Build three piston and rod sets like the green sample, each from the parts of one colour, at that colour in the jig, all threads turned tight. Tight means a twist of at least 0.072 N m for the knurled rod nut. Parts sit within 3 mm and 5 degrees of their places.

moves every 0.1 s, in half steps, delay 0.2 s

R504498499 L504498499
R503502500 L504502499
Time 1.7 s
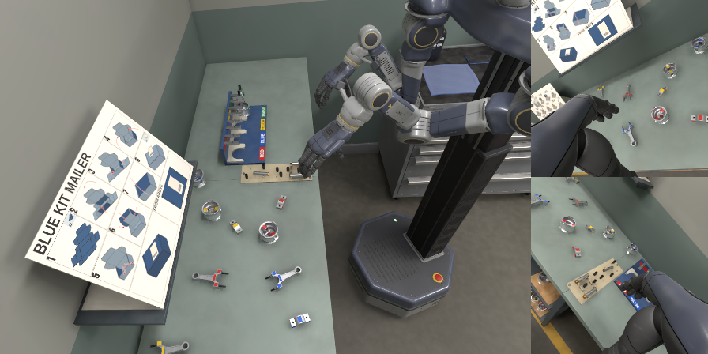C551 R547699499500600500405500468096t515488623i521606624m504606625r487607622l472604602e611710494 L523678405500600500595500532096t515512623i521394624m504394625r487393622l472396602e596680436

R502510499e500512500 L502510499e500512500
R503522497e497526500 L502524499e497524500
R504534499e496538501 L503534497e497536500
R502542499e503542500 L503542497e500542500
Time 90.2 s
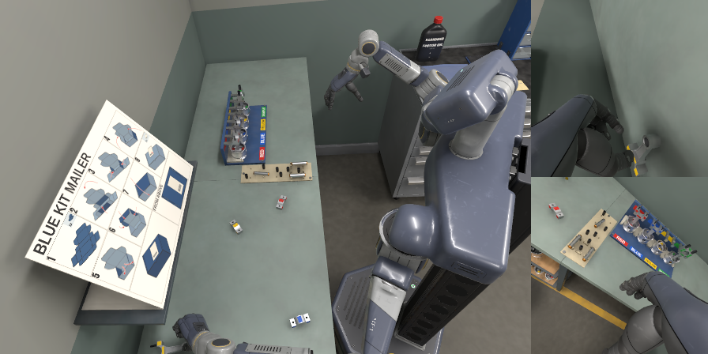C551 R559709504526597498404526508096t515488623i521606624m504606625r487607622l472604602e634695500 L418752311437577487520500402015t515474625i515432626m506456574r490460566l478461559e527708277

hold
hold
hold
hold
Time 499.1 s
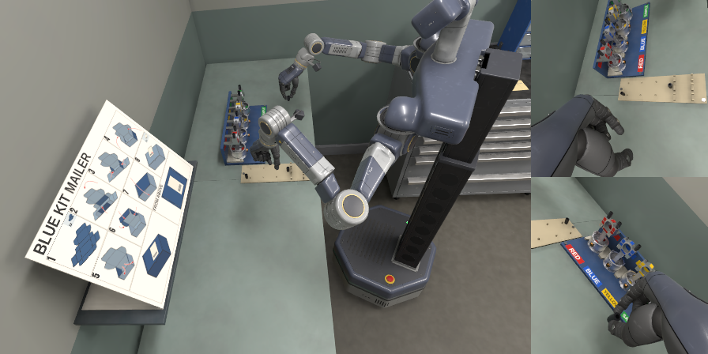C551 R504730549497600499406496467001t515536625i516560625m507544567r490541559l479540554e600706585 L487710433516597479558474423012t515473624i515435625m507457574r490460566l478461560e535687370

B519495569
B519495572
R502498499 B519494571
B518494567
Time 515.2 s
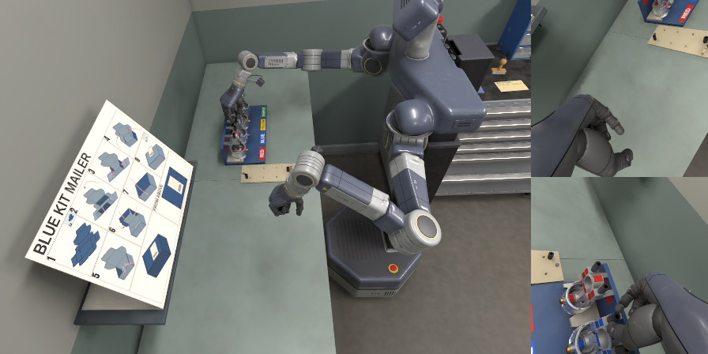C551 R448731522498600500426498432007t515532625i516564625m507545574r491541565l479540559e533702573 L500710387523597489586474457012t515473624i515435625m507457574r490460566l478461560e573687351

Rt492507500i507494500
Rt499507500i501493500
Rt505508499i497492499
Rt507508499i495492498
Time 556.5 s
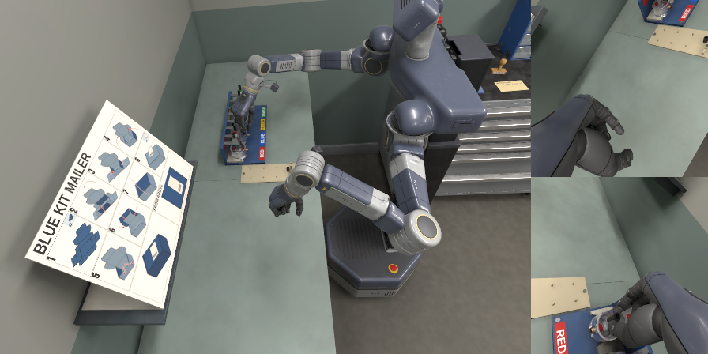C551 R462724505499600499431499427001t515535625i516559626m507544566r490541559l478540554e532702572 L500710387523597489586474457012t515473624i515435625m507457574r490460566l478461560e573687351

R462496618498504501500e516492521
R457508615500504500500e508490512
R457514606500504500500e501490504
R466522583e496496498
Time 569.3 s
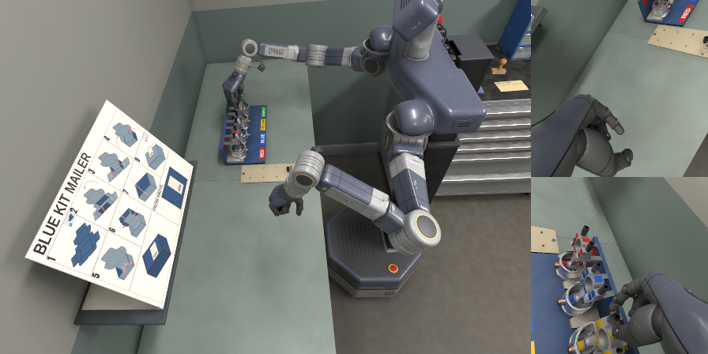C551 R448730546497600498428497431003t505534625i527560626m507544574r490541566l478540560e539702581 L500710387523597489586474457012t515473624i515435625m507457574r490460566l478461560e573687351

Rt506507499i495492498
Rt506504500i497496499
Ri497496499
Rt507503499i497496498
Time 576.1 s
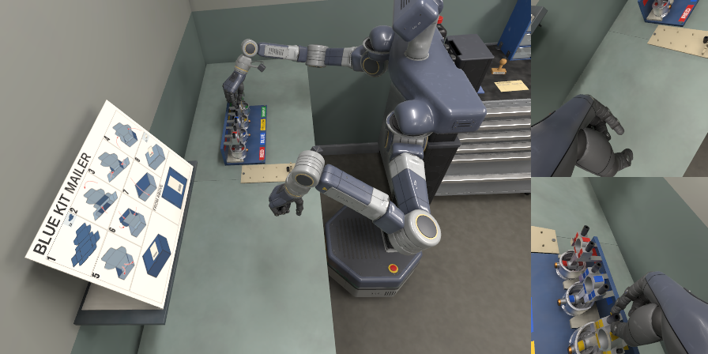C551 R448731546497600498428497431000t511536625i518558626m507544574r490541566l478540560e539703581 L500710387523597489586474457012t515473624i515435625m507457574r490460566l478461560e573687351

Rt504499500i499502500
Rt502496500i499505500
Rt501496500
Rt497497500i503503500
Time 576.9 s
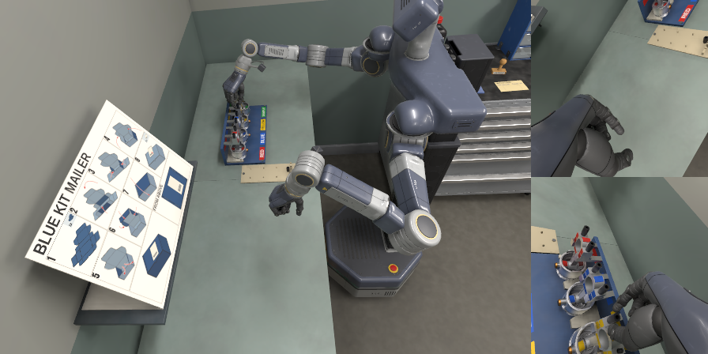C551 R449731545497600498428497431007t511531625i521563626m507544574r490541566l478540560e539703581 L500710387523597489586474457012t515473624i515435625m507457574r490460566l478461560e573687351

Rt503508499i499493499
Rt507509499i495491498
Rt507505499i496494498
Ri497496499
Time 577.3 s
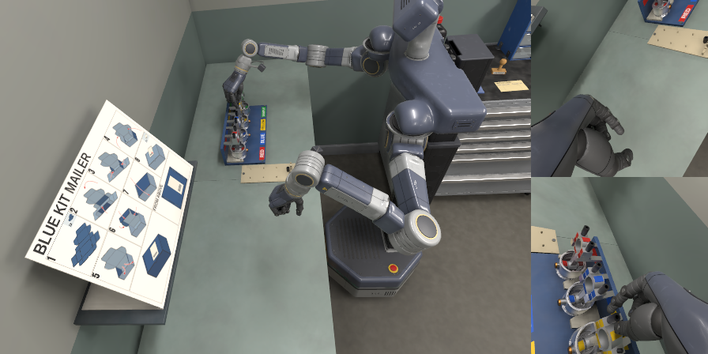C551 R449731546497600498428497431000t505538625i527556626m507544574r490541566l478540560e539703581 L500710387523597489586474457012t515473624i515435625m507457574r490460566l478461560e573687351

Rt506503499i497496498
Rt507503499i497496498
Rt508504499i496496498
Rt509504498i496496498
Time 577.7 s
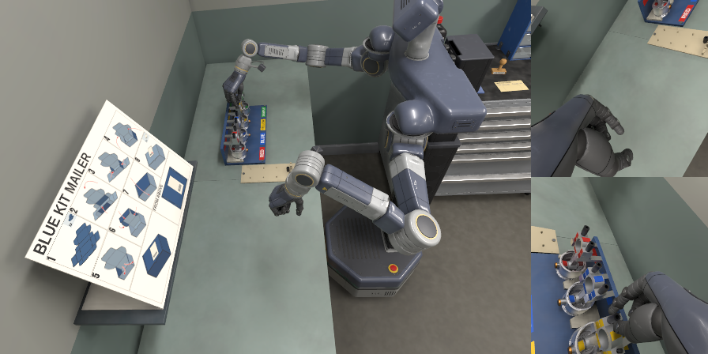C551 R449731546497600498428497431000t507538625i523556626m507544574r490541566l478540560e539703581 L500710387523597489586474457012t515473624i515435625m507457574r490460566l478461560e573687351

Ri496495498
Rt508506498i496495498
Rt507507498
Rt504500500i498501500
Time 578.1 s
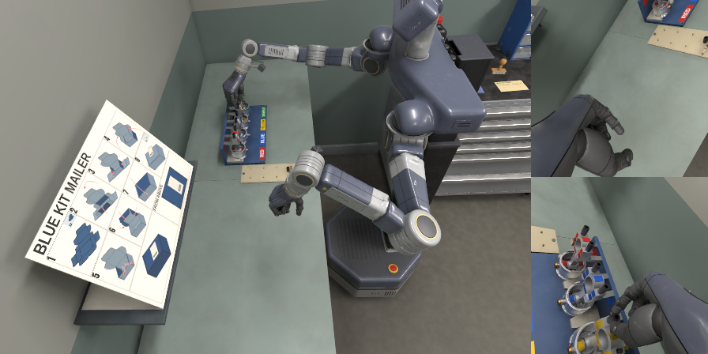C551 R448731546497600498428497431001t512535625i518558626m507544574r490541566l478540560e539703581 L500710387523597489586474457012t515473624i515435625m507457574r490460566l478461560e573687351

Rt503497500i499504500
Rt501496500i499505500
Rt499497500i502504500
Rt493499500i506501500
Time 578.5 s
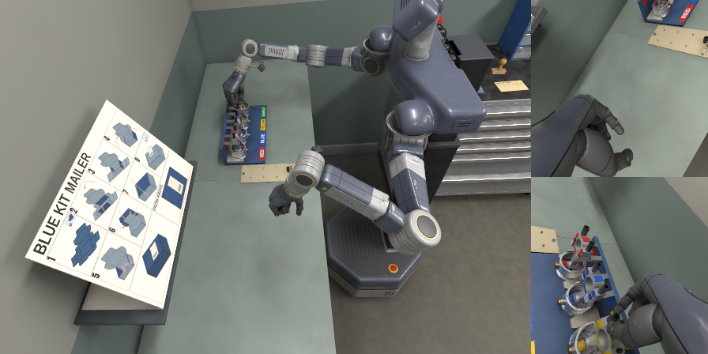C551 R449731546497600498428497431004t517533625i515561626m507544574r490541566l478540560e539703581 L500710387523597489586474457012t515473624i515435625m507457574r490460566l478461560e573687351

Rt489503500i510497500
Rt488506500i510495500
Rt493507500i506494500
Rt500507499i500493499
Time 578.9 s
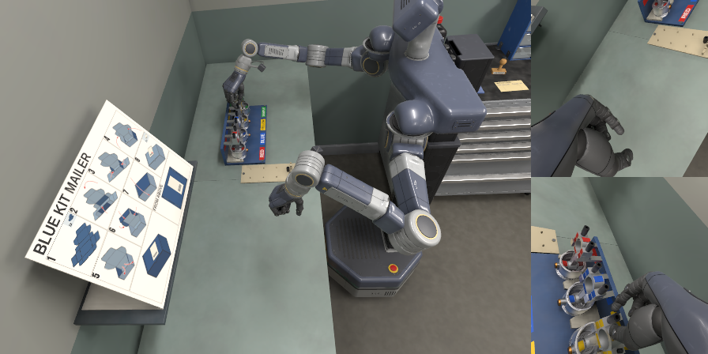C551 R449731546497600498428497431005t508532625i523562626m507544574r490541566l478540560e539703581 L500710387523597489586474457012t515473624i515435625m507457574r490460566l478461560e573687351

Rt506508499i497492499
Rt507507499i496492498
Rt506504500i497496499
Rt506503500i497496499
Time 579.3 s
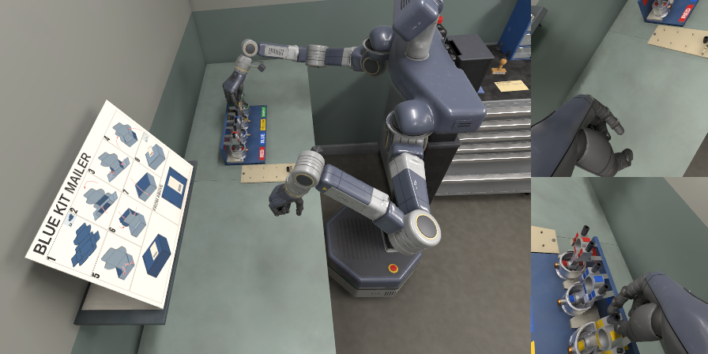C551 R449731546497600498428497431000t506540625i526555626m507544574r490541566l478540560e539703581 L500710387523597489586474457012t515473624i515435625m507457574r490460566l478461560e573687351

Rt507503499i497497498
Ri496496498
Rt508504498i496496498
Rt509505498i496495498
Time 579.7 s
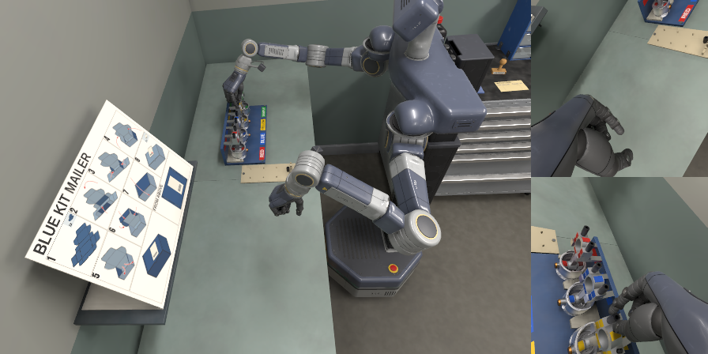C551 R449731546497600498428497431000t508538625i523556626m507544574r490541566l478540560e539703581 L500710387523597489586474457012t515473624i515435625m507457574r490460566l478461560e573687351

Ri496495498
Rt508507498
hold
Rt503499500i499502500
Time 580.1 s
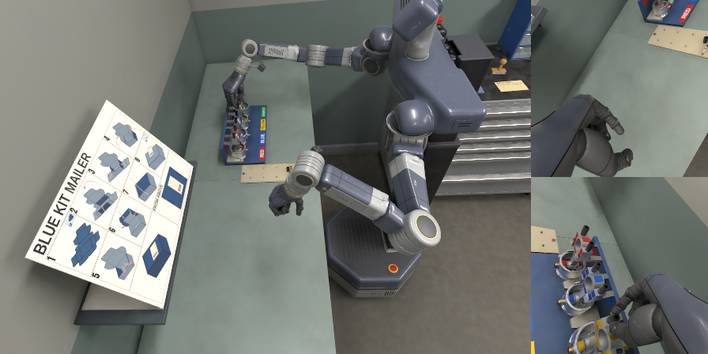C551 R448731546497600498428497431001t513535625i517558626m507544574r490541566l478540560e539703581 L500710387523597489586474457012t515473624i515435625m507457574r490460566l478461560e573687351

Rt502496500i499505500
Rt501496500
Rt496497500i504503500
Rt491501500i509499500
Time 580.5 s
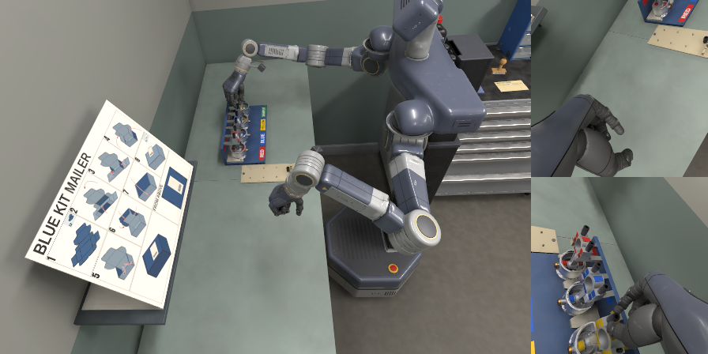C551 R449731546497600498428497431005t516533625i516562626m507544574r490541566l478540560e539703581 L500710387523597489586474457012t515473624i515435625m507457574r490460566l478461560e573687351

Rt488504500i511496500
Rt491506500i508494500
Rt497507499i502493499
Rt504508499i498492499
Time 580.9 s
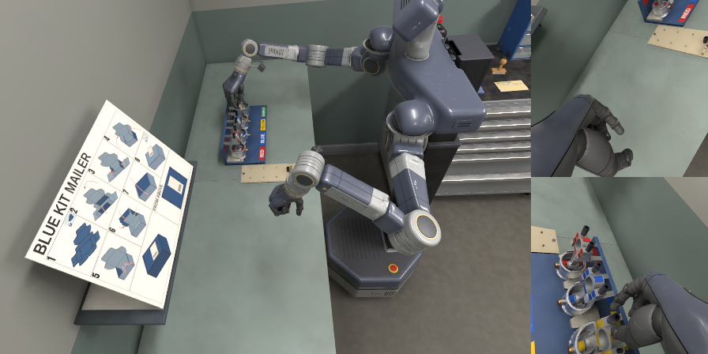C551 R449731546497600498428497431004t506533625i525561626m507544574r490541566l478540560e539703581 L500710387523597489586474457012t515473624i515435625m507457574r490460566l478461560e573687351

Rt507508499i496492498
Rt507505500i497495499
Rt506504500i497496499
Rt506503499i497496498
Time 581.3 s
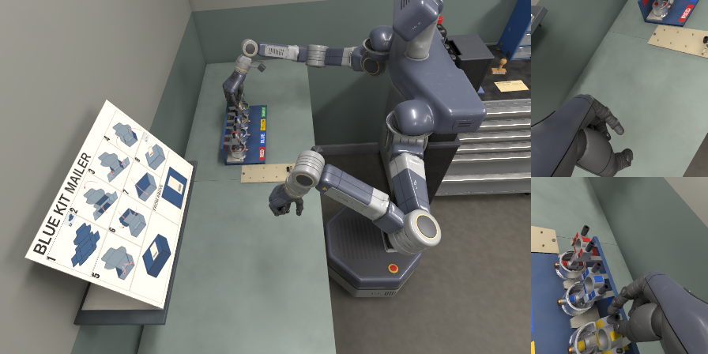C551 R449731546497600498428497431000t507540625i525555626m507544574r490541566l478540560e539703581 L500710387523597489586474457012t515473624i515435625m507457574r490460566l478461560e573687351

Rt506503499i496496498
Rt508503498i496496498
Ri495496498
Rt509505498i496495498
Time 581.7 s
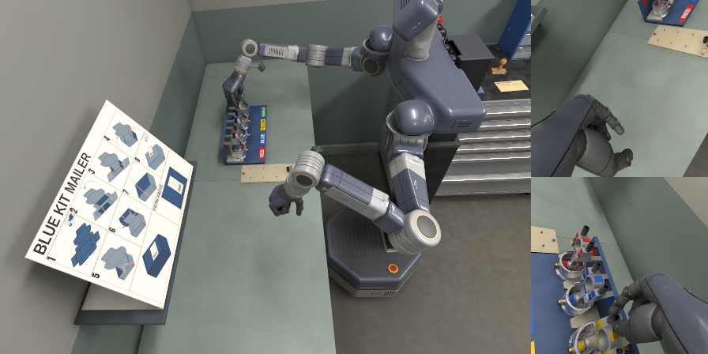C551 R448731546497600498428497431000t508538625i522557626m507544574r490541566l478540560e539703581 L500710387523597489586474457012t515473624i515435625m507457574r490460566l478461560e573687351

Ri497494498
Rt507507498
Rt503500500i498501500
Rt502497500i499504500
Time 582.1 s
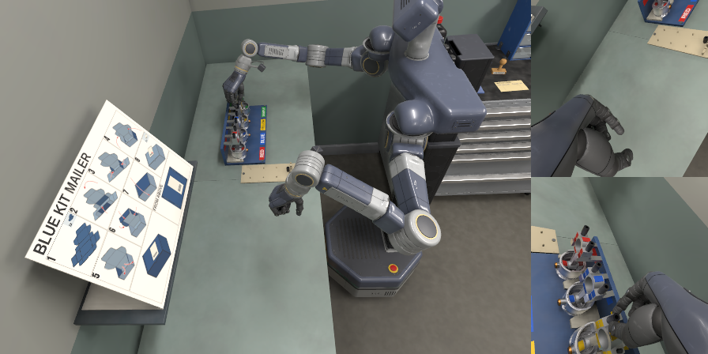C551 R448731546497600498428497431001t514535625i517559626m507544574r490541566l478540560e539703581 L500710387523597489586474457012t515473624i515435625m507457574r490460566l478461560e573687351

Rt501496500i499505500
Rt498497500i502503500
Rt492499500i507501500
Rt489503500i511497500
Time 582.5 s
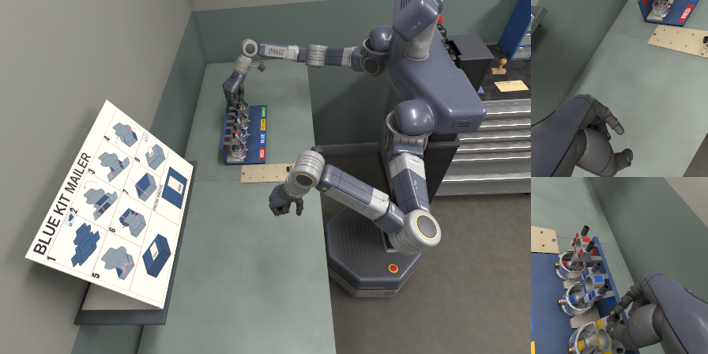C551 R449731546497600498428497431006t516532625i515562626m507544574r490541566l478540560e539703581 L500710387523597489586474457012t515473624i515435625m507457574r490460566l478461560e573687351

Rt489506500i510495500
Rt495507500i505494500
Rt501508499i499493499
Rt506508499i496492498
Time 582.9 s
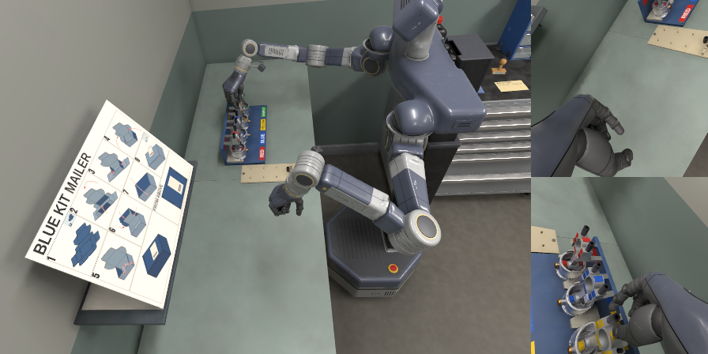C551 R449731546497600498428497431004t506533625i526561626m507544574r490541566l478540560e539703581 L500710387523597489586474457012t515473624i515435625m507457574r490460566l478461560e573687351

Rt508505499
Ri497496499
Ri497496499
Rt506503499i496496498
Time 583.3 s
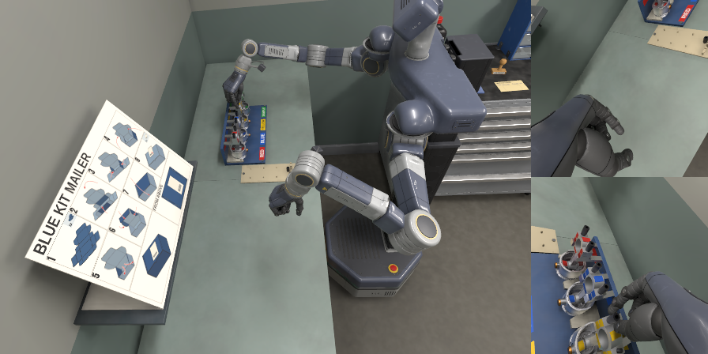C551 R449731546497600498428497431000t507540625i525555626m507544574r490541566l478540560e539703581 L500710387523597489586474457012t515473624i515435625m507457574r490460566l478461560e573687351

Rt507504499
Rt508504499i496496498
Rt508505498i496495498
Rt508506498i496494498
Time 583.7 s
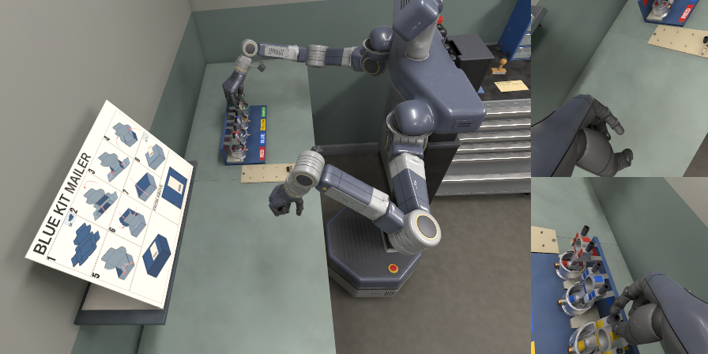C551 R449731546497600498428497431000t509537625i521557626m507544574r490541566l478540560e539703581 L500710387523597489586474457012t515473624i515435625m507457574r490460566l478461560e573687351

Rt507507498
Rt504500500i498501500
Rt503498500i499503500
Rt502496500i499505500
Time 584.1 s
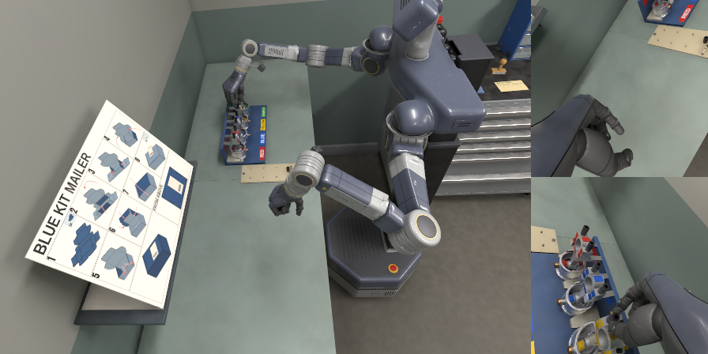C551 R448731546497600498428497431001t514535625i516559626m507544574r490541566l478540560e539703581 L500710387523597489586474457012t515473624i515435625m507457574r490460566l478461560e573687351

Rt500496500i501504500
Rt494498500i505502500
Rt490502500i510498500
Rt488505500i511495500
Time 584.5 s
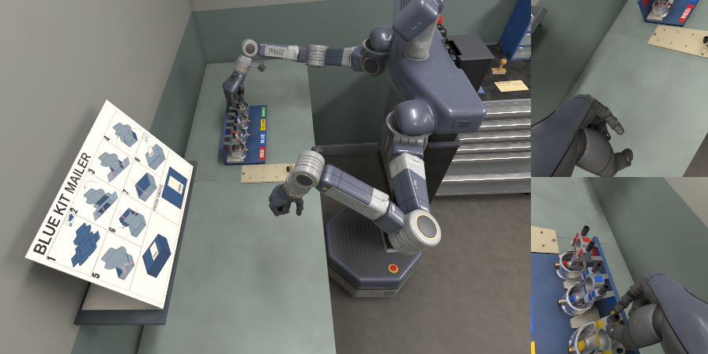C551 R449731546497600498428497431007t516532625i515563626m507544574r490541566l478540560e539703581 L500710387523597489586474457012t515473624i515435625m507457574r490460566l478461560e573687351

Rt493507500i507494500
Rt499507499i501493499
Rt505508499i497492499
Rt507508499i496492498
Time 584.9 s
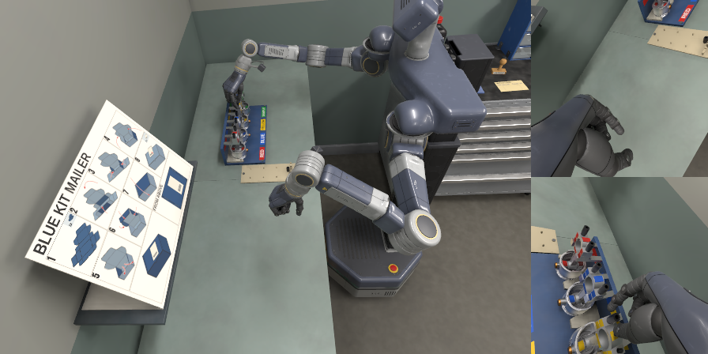C551 R449731546497600498428497431000t504536625i527558626m507544574r490541566l478540560e539703581 L500710387523597489586474457012t515473624i515435625m507457574r490460566l478461560e573687351

Rt506504500i496495499
Rt506503499
Rt507503499i497496498
Rt507504499i497496498
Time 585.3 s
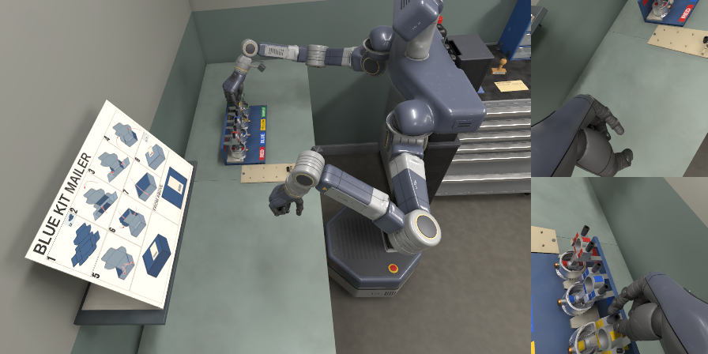C551 R449731546497600498428497431000t507539625i524555626m507544574r490541566l478540560e539703581 L500710387523597489586474457012t515473624i515435625m507457574r490460566l478461560e573687351

Rt508504499i496496498
R503500500t508505498i496496498
Rt508506498i496495498
Ri497494498
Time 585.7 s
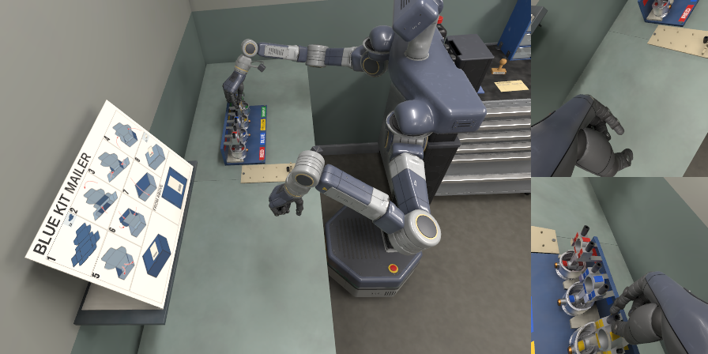C551 R448731546497600498428497431000t510536625i521557626m507544574r490541566l478540560e539703581 L500710387523597489586474457012t515473624i515435625m507457574r490460566l478461560e573687351

Rt507507498
Rt504499500i499501500
Rt503496500i499504500
Rt501496500i499505500
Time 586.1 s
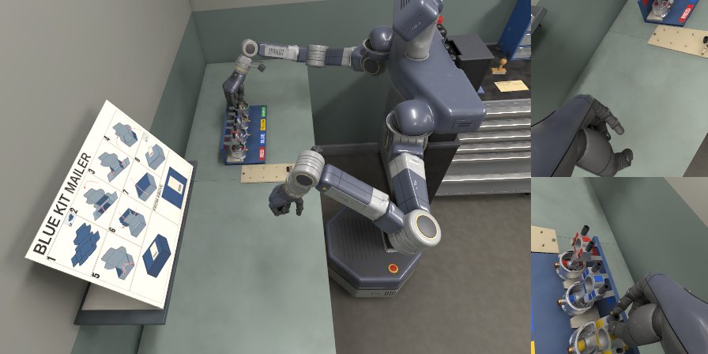C551 R448731546497600498428497431001t515535625i516559626m507544574r490541566l478540560e539703581 L500710387523597489586474457012t515473624i515435625m507457574r490460566l478461560e573687351

Rt497497500i503503500
Rt491500500i508500500
Rt488504500i511496500
Rt489506500i509495500
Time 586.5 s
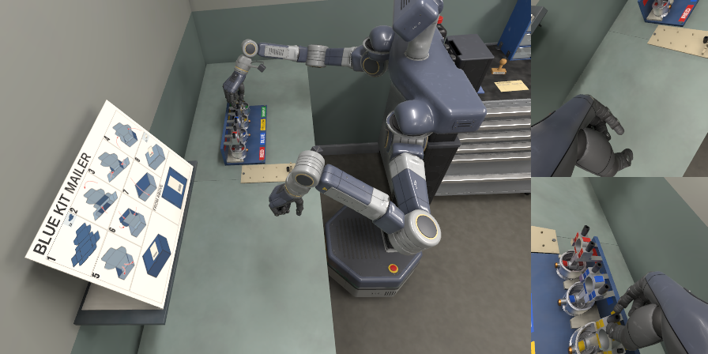C551 R449731545497600498428497431008t515531625i517563626m507544574r490541566l478540560e539703580 L500710387523597489586474457012t515473624i515435625m507457574r490460566l478461560e573687351

Rt496507499i503494499
Rt503508499i498493499
Rt507508499i496492498
Rt507504500
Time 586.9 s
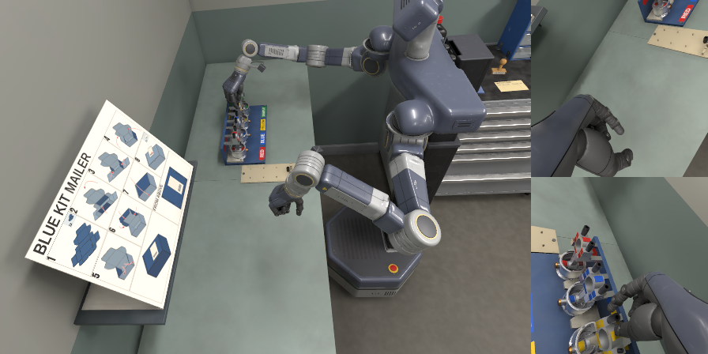C551 R449731545497600498428497431000t504537625i527557626m507544574r490541566l478540560e539703580 L500710387523597489586474457012t515473624i515435625m507457574r490460566l478461560e573687351

Ri497496499
Rt506503499
Rt507504499i497496499
Rt508504498i496496498
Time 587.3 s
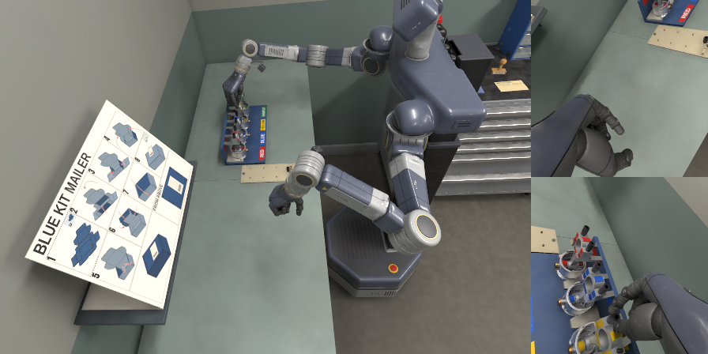C551 R449731546497600498428497431000t507539625i524556626m507544574r490541566l478540560e539703581 L500710387523597489586474457012t515473624i515435625m507457574r490460566l478461560e573687351

Ri495496498
Rt508505498
Rt508506498i496494498
hold
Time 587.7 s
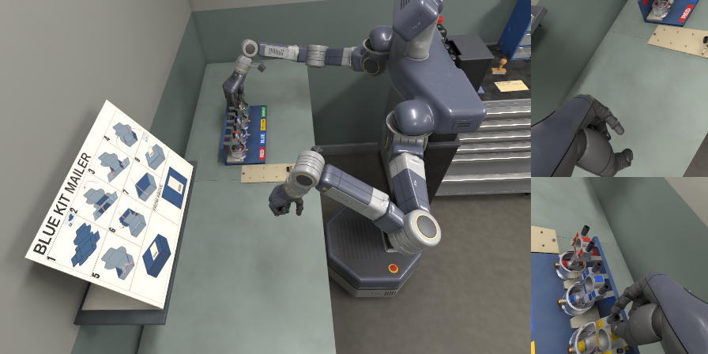C551 R449731545497600498428497431000t510536625i519558626m507544574r490541566l478540560e539703580 L500710387523597489586474457012t515473624i515435625m507457574r490460566l478461560e573687351

Rt504500500i498501500
Rt503497500i500503500
Rt502496500i499505500
Rt499497500i501504500
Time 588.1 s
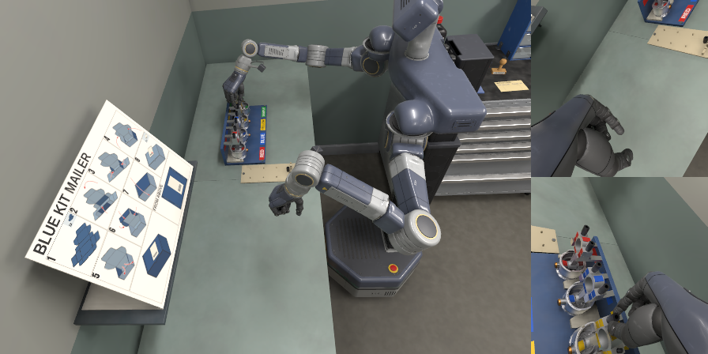C551 R448731546497600498428497431002t515534625i515560626m507544574r490541566l478540560e539703581 L500710387523597489586474457012t515473624i515435625m507457574r490460566l478461560e573687351

Rt493499500i506502500
Rt489503500i510498500
Rt489505500i511495500
Rt494506499i506494499
